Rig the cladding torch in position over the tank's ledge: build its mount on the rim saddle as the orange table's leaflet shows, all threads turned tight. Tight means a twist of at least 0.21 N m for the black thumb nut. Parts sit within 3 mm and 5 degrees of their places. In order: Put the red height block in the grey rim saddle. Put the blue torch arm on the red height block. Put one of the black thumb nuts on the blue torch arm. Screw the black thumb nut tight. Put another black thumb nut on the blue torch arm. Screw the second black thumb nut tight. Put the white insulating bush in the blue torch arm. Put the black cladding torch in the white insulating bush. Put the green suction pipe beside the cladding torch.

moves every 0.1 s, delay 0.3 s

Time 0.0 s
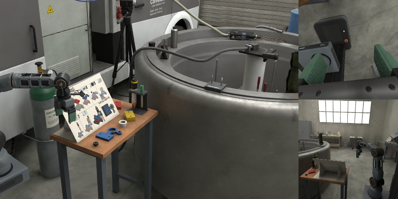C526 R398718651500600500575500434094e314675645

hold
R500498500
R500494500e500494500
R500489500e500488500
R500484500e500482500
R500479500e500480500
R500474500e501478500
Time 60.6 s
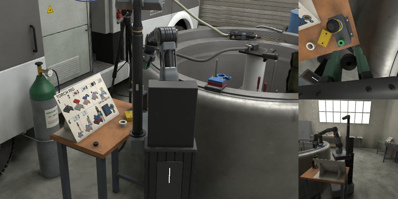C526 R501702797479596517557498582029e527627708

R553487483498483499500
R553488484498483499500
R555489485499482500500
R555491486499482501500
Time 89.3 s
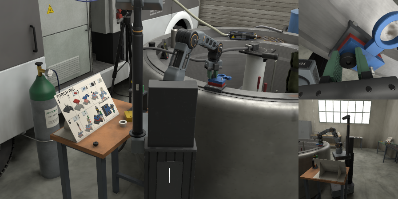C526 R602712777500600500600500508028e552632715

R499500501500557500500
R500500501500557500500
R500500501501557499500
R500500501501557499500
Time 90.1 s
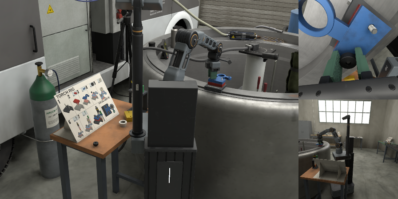C526 R602712777500600500499500400028e552632715

R500500500501556500500
R500500500500556500500
R500500500500557499500
R500500500500557499500
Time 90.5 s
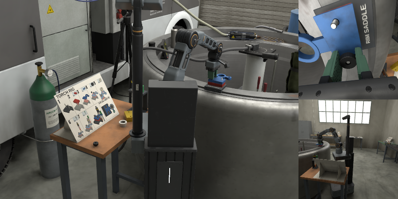C526 R602712777500600500426500433028e552632715

R500500500501556499500
R500500500501553499510
R500500500500538499509
R500500500500519500500
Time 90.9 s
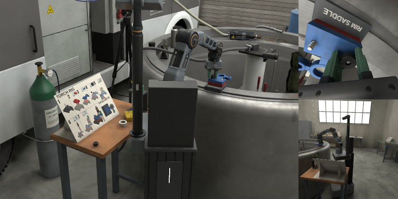C526 R602712777500600500400500509028e552632715

R500500500500507500500
hold
hold
hold
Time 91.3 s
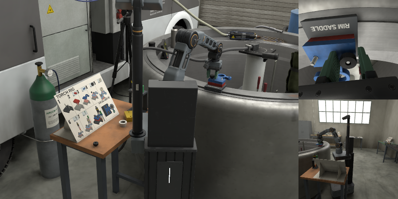C526 R602712777500600500411500545037e552632715

hold
R500500501500478500500
R500500501500457500500
R500500500500448500500
R500499500500448500500
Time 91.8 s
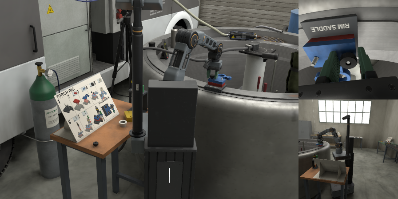C526 R602712777500600500406500534037e552632715

R500499500500447500500
R500500500500447500500
R500500500500448500500
R500500500499447500500
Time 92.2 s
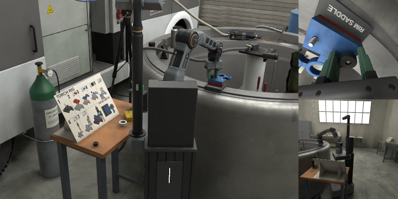C526 R602712777500600500409500459037e552632715

R500500500499447500500
R500500500500447500500
R500500500500448500500
R500500499500447500500
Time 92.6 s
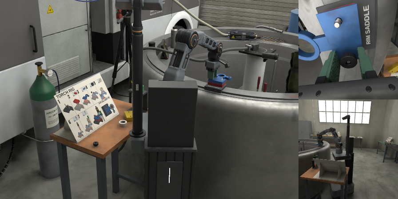C526 R602712777500600500463500407037e552632715

R500500500499448500500
R500500500499447500500
R500500500499447500500
R500500500500448500500
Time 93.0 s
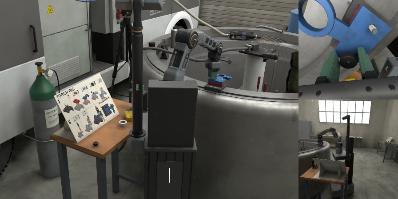C526 R602712777501600500538500407037e552632715

R500500500500448501500
R500500500499450500463
R500500500500465500500
R500500500500483500500
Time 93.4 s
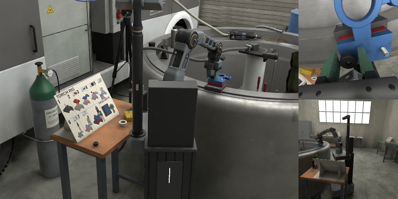C526 R602712777500600500595500469037e552632715

R500500500500495500500
hold
hold
hold
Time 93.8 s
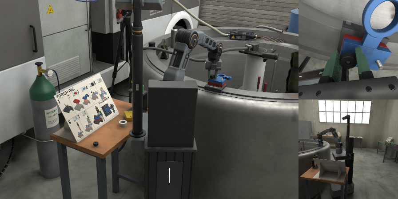C526 R602712777500600500600500492029e552632715

hold
R500500500500520500500
R499500500500539500500
R499500500500548500500
R499500500500548500500
R499500500500548500500
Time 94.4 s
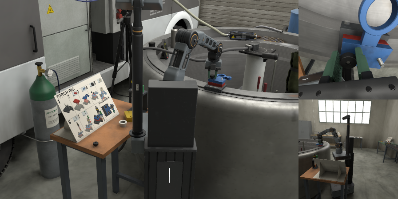C526 R602712777500600500594500465029e552632715

R499500500500549500500
R499500501500549500500
R499500501500548500500
R499500501500548499500
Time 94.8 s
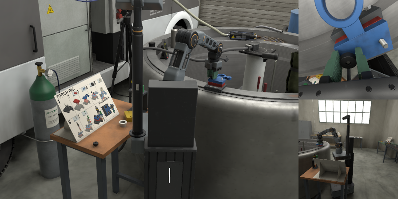C526 R602712777500600500549500413029e552632715

R499500501500547499500
R499500501501540500500
R499500501501533500500
R499500501501529500500
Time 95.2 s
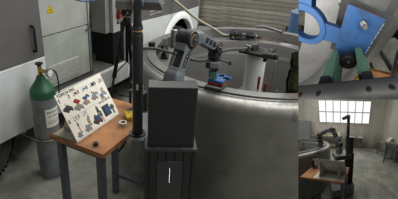C526 R602712777500600499481499402029e552632715

R499500501501528500500
R499500501500529500500
R499500501500527500500
R499500501500517500500
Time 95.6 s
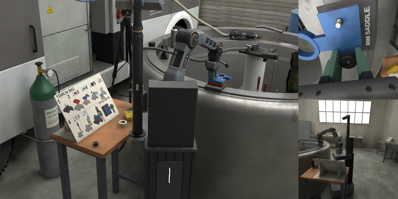C526 R602712777500600500440500420029e552632715

hold
R500500500
hold
R500500500500502500500
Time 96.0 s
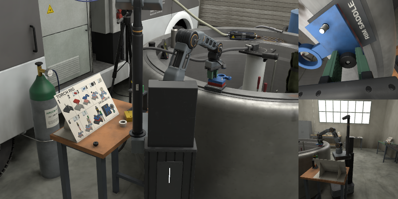C526 R601712777500600500422500438029e552632715

R500500500500510500500
R500500500500518500500
R500500500500523500500
R500500500500522500500
R500500500500514500500
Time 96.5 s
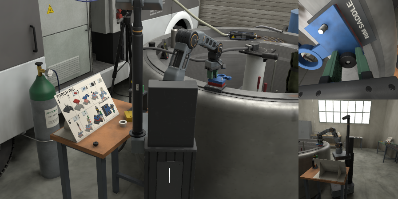C526 R601712777500600500416500445029e552632715

hold
hold
R500500500500501500513
hold
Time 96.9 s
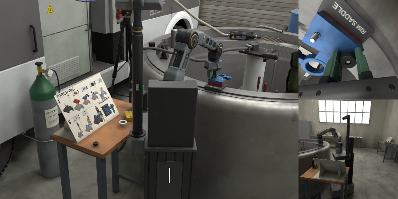C526 R601712777500600500406500467028e552632715

hold
hold
hold
hold
R500499500
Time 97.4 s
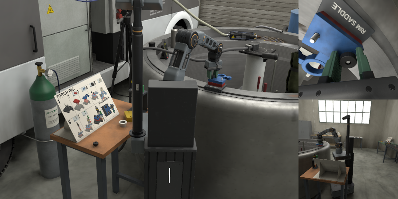C526 R601712777500600500405500467040e552632715

R500491500
R497481500500499499500
R484472499500493500500
R469470498500487500504
R456480497500484500500
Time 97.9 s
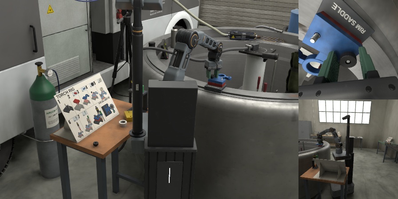C526 R601709777500600500405500468041e551632714

R448492496500483500500
R444501495500483500500
R444505494500483501500
R445508493500484501500
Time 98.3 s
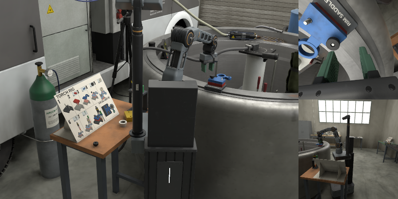C526 R587700775500600500413500451045e541627706

R445510492500484501500
R444512491500483500500
R444513489500483500500
R446514488500483501500
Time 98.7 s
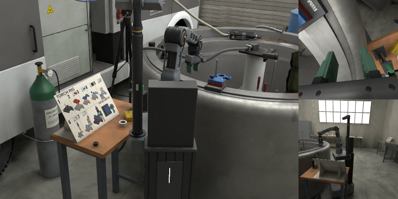C526 R564702772500600500427501431045e533625696

R447515487499483501500
R447517486499483501500
R447517484500484501500
R448517482500483501500
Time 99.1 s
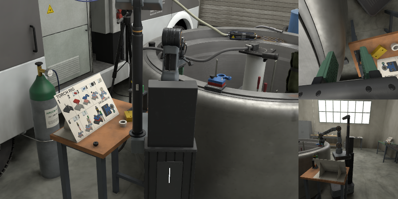C526 R541707766501600501447501415045e530624688

R448518481500483501500
R449519480500483501500
R451520479500483501500
R451520477500483501500
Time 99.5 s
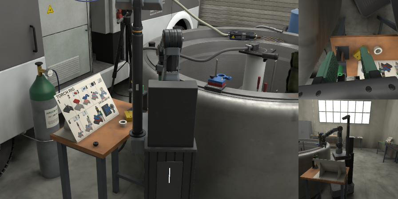C526 R519714758501600500469500405045e531624685

R452520477500484501500
R453521476499483501500
R454522474499483501500
R454522472500483501500
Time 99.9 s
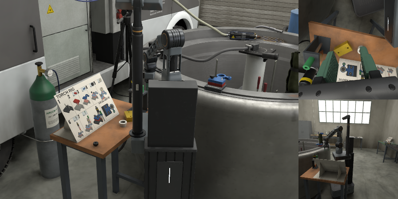C526 R499722749501600501493501400045e531624687

R454522471500483501500
R456522470499483501500
R457522470499484501500
R458523469500484501500
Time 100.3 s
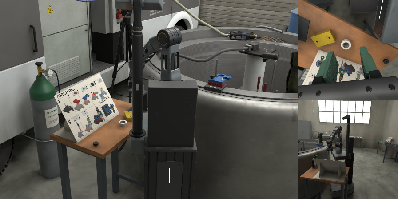C526 R480731737501600501518501402045e524625694

R458524467500483501500
R459524467499483501500
R460524466499483501500
R461525465499483500500
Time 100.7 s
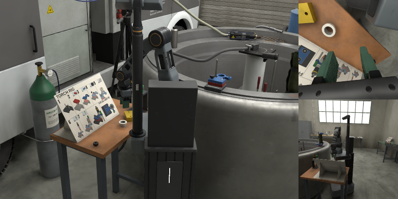C526 R463741723500600501541501409045e510627698

R462526465500483500500
R463527465500483501500
R464528464499483501500
R466530465499484501500
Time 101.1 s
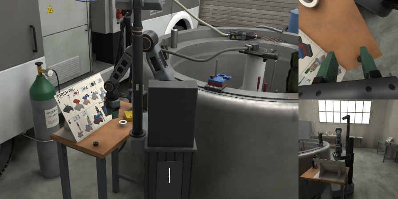C526 R447751708501600500562500421045e493634696

R470530469500485501500
R477528476500487501500
R484524483499490500500
R491516491499494500500
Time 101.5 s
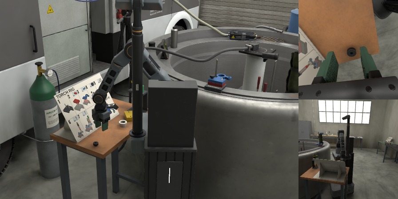C526 R433763693500600500579500438045e478644690

R496508497
R500502500500499501500
hold
R500500500
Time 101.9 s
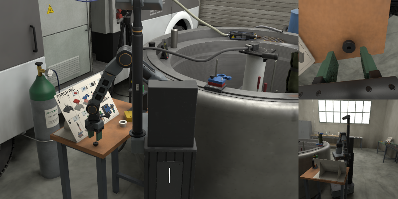C526 R427771687501600500586500449045e472650688

hold
R500501500
R501507500
R502514499
R502518499
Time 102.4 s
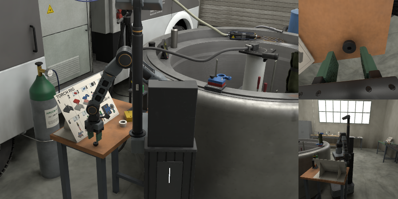C526 R427772687500600500586500449045e472650688

R501519500
R500515500
R500511500
R500506500
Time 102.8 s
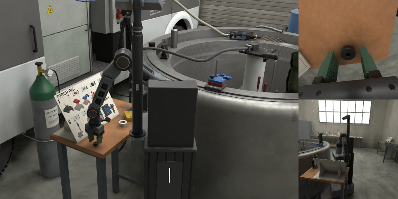C526 R428778687500600500586500449045e469654688

hold
hold
R501499500500500500460
R501499500500500500460
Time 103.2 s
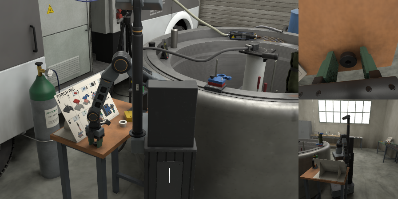C526 R428782687500600500586500449045e467656688

R500500500500500500460
R500500500
R500500500500500500460
hold
R500499500
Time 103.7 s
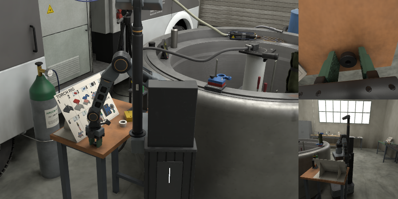C526 R428781687500600500586500449030e467656688

R500496500
R500491500
R500483500
R501478500
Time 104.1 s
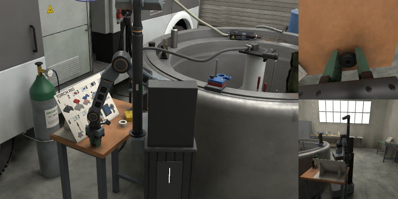C526 R428781687500600500586500449029e467656688

R500483500
hold
hold
hold
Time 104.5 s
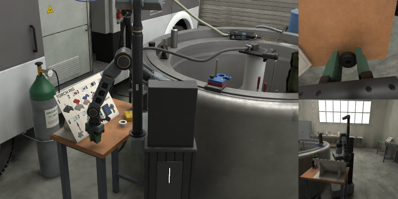C526 R428773687500600500586500449029e471651688

R504487503500497500500
R509474508500493500500
R518465516500489500500
R526463523500487500500
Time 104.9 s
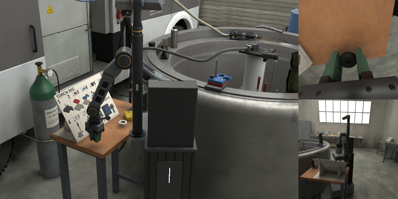C526 R428772687500600500587500451029e473649688

R531465527500487499500
R533467529500486499500
R536470530500485499500
R537472530501486499500
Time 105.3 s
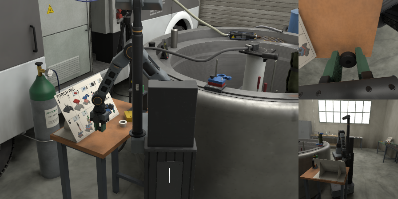C526 R438757696499600500594501466029e487638692

R538474530501486499500
R539474531500486499500
R540475531500486499500
R541476530501486499500
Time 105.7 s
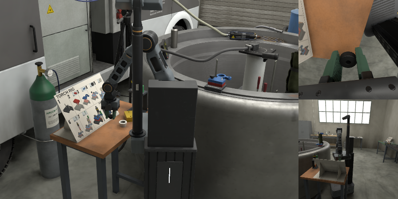C526 R452745709500600500599500487029e504629695

R542477529501486499500
R542478528500486499500
R543478528500486499500
R544479527501485499500
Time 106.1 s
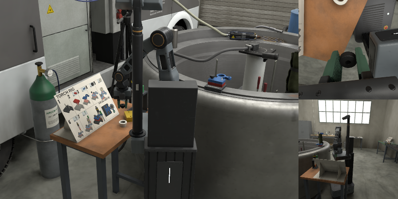C526 R469734722500600500600500507029e522625693

R545479526501485499500
R547479525500486499500
R547480524500486499500
R547481524500486499500
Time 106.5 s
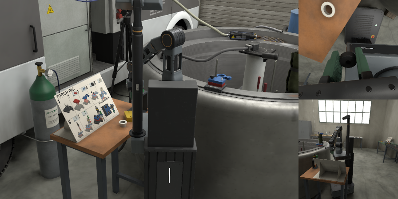C526 R489724735499600500595501531029e533624685

R547481522500486498500
R548481521500486498500
R549482520501486499500
R551483520500486499500
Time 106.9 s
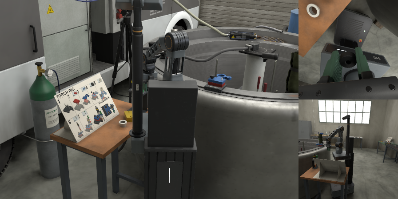C526 R506717745499600500588501547029e535625677

R551483519500486499500
R551484517500486499500
R551485515500486499500
R552486514500486499500
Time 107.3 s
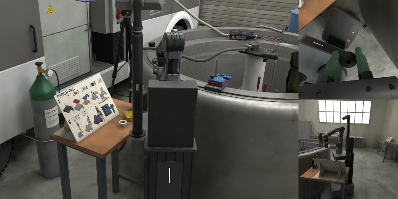C526 R527710753499600500576500564029e531625676

R553486514500485499500
R553487512500485499500
R554488511500486499500
R554489509500486499500
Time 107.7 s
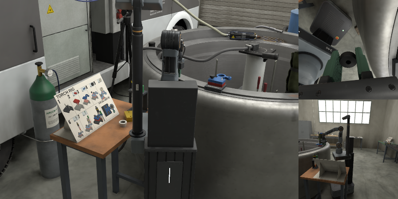C526 R548703760499600500561500579029e529625683

R555490508500486499500
R555491507500486499500
R556492506500486499500
R556494504500486499500
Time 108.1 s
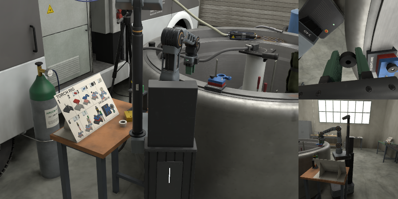C526 R570699764500600500543500590029e532624693

R557497503500486499500
R557500503500486499500
R555506502500486499500
R549512501500487499500
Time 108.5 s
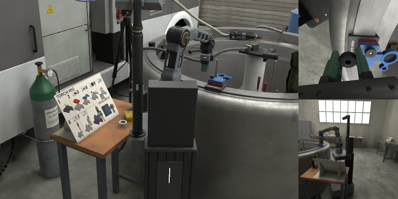C526 R593696767500600501524499597029e542627702

R536518501500489499500
R523521501500492499500
R510515501500495499500
R504507500
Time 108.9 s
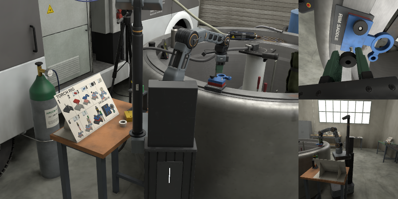C526 R613700768500600501506499600029e553631710

hold
hold
hold
R500504500500500501500
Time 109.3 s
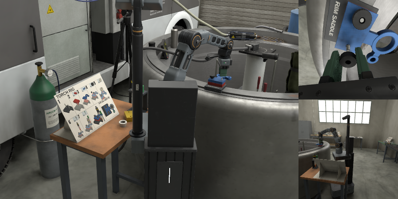C526 R616704769501600501501499600029e556633712

R500508501499500502500
R500508501
R500506500
R500505499
R500504500
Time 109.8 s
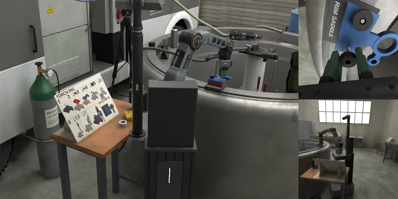C526 R616707769500600500501500600029e557633713

hold
hold
R500500500
hold
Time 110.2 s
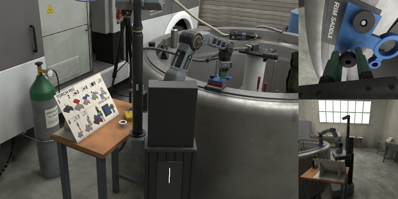C526 R616708769500600500501500600029e557634713

hold
R500503500
R500505500
R500506500
R500504500500503500500
R500502500500522500500
R500501500500543500500
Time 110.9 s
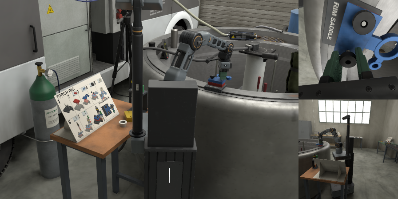C526 R616710769500600500501500600029e557634714

R500501500501553500500
R500501500500555500500
R500501500500555500500
R500501500500555500500
